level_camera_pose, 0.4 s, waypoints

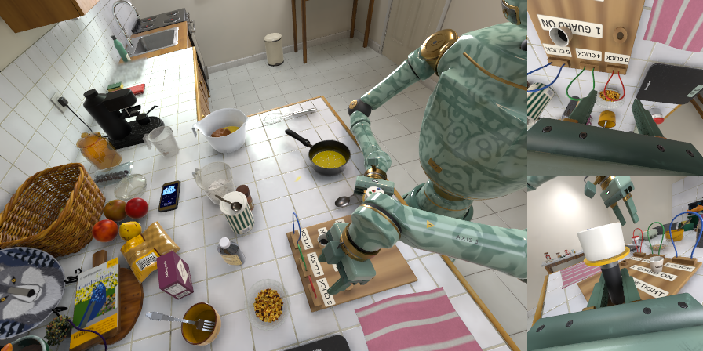R 216 660 382, -38 0 -93, -93 0 38, 23. L 57 571 185, -39 92 -10, 14 -5 -99, 63. Base. Camera 736, -12 75 65, 99 16 0
R554665346462500407407500538023 L514643296461592490514495401063 B500500500

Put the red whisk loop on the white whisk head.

R554665345462500407407500538000 L513643295461591490523499403063
